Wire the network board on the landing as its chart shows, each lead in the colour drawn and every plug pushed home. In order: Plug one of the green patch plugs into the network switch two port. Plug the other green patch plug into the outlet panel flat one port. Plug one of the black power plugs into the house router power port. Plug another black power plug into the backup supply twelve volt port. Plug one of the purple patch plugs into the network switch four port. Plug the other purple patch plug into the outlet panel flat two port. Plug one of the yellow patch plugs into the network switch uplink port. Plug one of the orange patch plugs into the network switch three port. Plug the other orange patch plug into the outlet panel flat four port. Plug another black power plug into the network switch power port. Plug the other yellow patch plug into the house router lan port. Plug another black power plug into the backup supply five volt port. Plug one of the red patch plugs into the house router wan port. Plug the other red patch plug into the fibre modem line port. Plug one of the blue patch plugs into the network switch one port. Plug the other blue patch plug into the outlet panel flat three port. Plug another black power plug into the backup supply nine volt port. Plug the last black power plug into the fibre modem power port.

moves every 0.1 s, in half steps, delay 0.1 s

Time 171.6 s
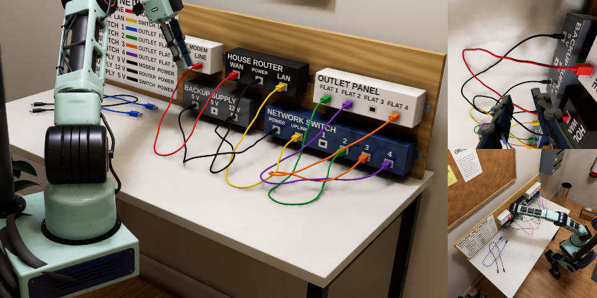C524 R483623657540591488529500596032e438568579

hold
B499501500
B498505500
B496510500
B494516500
B492522500
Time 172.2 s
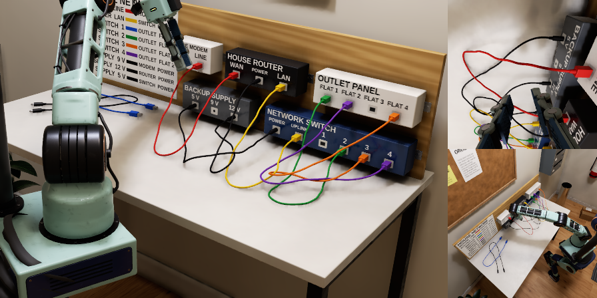C524 R481623659540591488529500596032e434568582

B490526499
B489529499
B488532499
B488534500
B487536500
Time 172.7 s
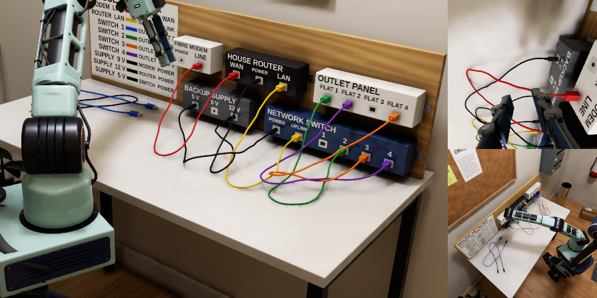C524 R468623668540591488529500596032e420568592

B487536500
B487535499
B488533499
B488532499
B489528500
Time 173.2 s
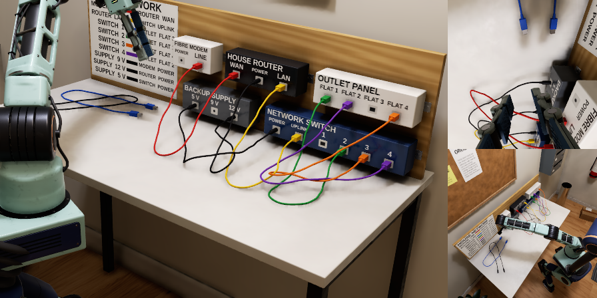C524 R452623680540591488529500596032e404568604

B491525500
B493520500
B495515500
B497509500
hold
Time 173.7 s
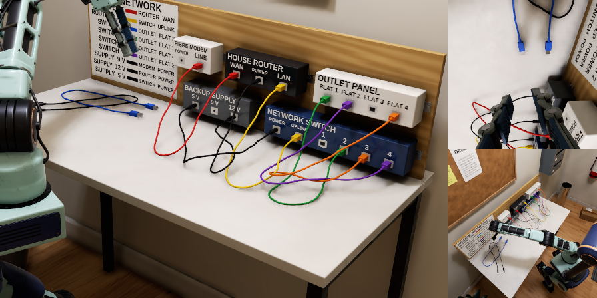C524 R442623687540591488529500596032e396568610

hold
hold
hold
hold
R502520502
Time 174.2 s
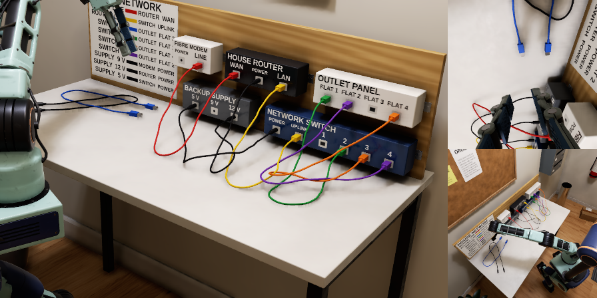C524 R442623687540591488529500596032e396568610

R502542504
R502564508
R504578510
R506592510
R506596510
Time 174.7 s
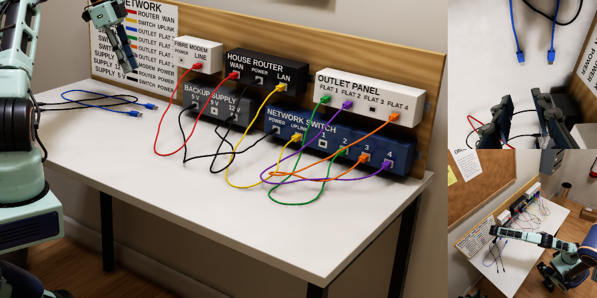C524 R443641689540591487529501596032e394571613

R504588510
R504576510
R504558508
R502540504
R500520502
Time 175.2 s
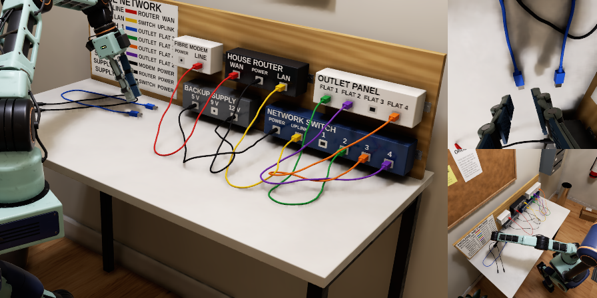C524 R444659692540591487529500596032e394577617

hold
hold
hold
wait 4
R496516500500506498500
R492534502500514498500
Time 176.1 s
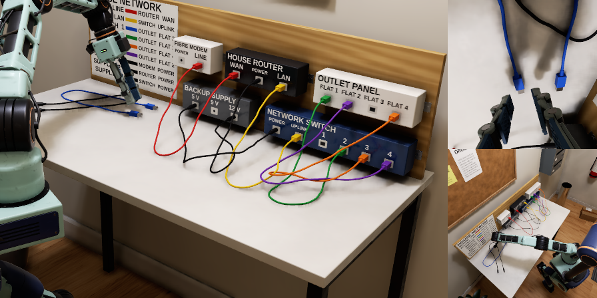C524 R444661692540591488529500596032e394577617

R492544502
R498540500
R500528498
R500518500
hold
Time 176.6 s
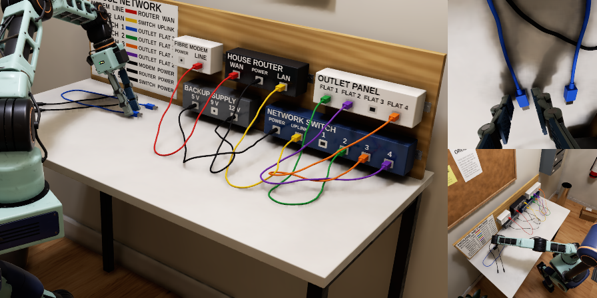C524 R442670692540590485535500594032e393583620

hold
hold
R500504500500500500490
R500504500500500500490
R500504502500500500490
R500504502502500500478
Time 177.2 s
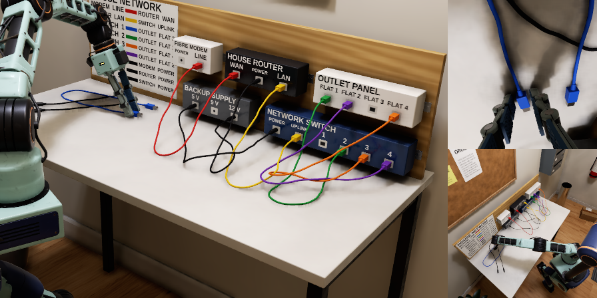C524 R442671692540590485535500594021e393583620

hold
hold
hold
hold
hold
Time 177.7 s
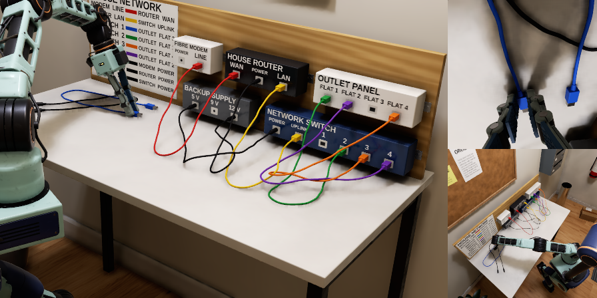C524 R442671692540590485535499594015e393583620

hold
R502504502500500502500
Re520496500
R502504502500500500500e532490496
Re534488494
Re534490494
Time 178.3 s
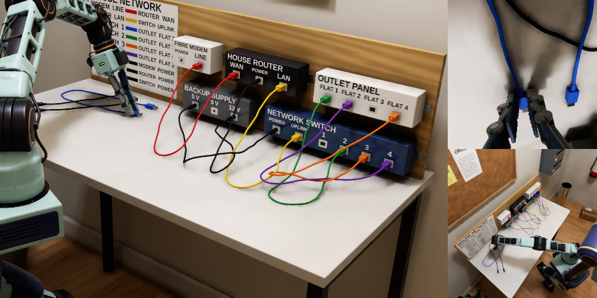C524 R442671692541590485535500594015e398581620

R500502500e534492496
R500494500e530490494
R500474498e518484490
R502448492500496500500
R504426480500488500500
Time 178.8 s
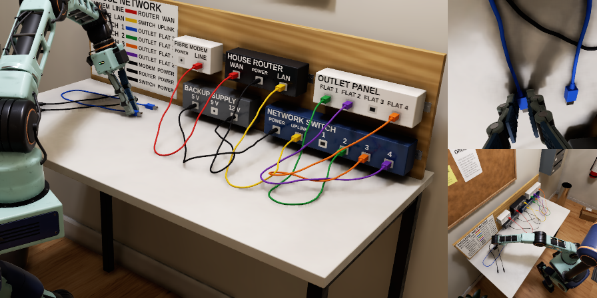C524 R442667691540590486535500594015e403577617

R511416462500482500500
R515420440500478500500
R519432420498474500500
R523448406498474500500
R527460400498474500500
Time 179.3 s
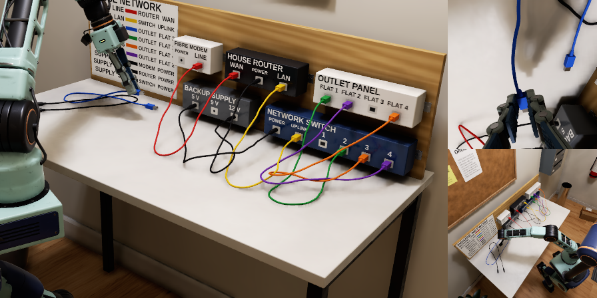C524 R446647676542590495515499599015e404553595

R531468400498474498500
R539474401498474498500
R547478405498474500500
R555482409498474500500
R561486411498474500500
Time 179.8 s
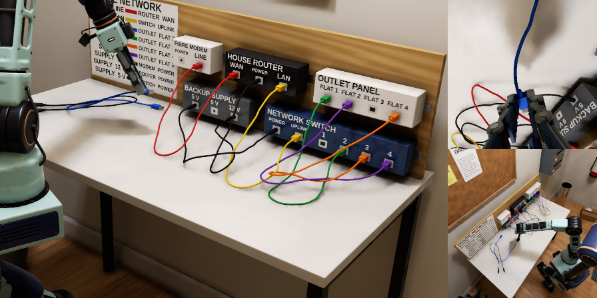C524 R457639650543590506489499599015e406539566

R569490417500474500500
R577494421500472500500
R581496425500472500500
R583498431500474498500
R587498433500472498500
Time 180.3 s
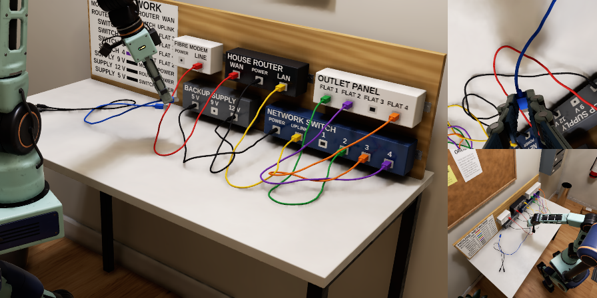C524 R475637630540590516466499594015e406536550

R587498437498472498500
R591496441500472498500
R595496445500472498500
R599496451500472498500
R603496459500472498500
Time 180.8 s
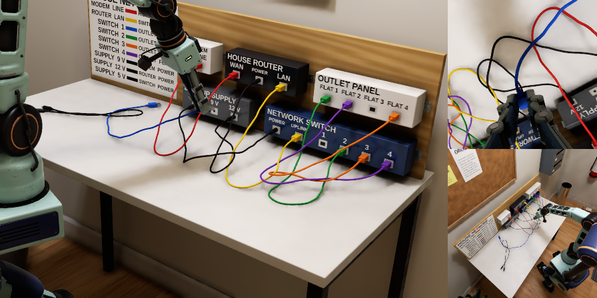C524 R502637611535590527441499581015e412536550

R606496470500470498500
R608494482500470496500e582522535
R610500494500472496500e592530531
R606512504500478498500e596540533
R602528515502484498500e594550533
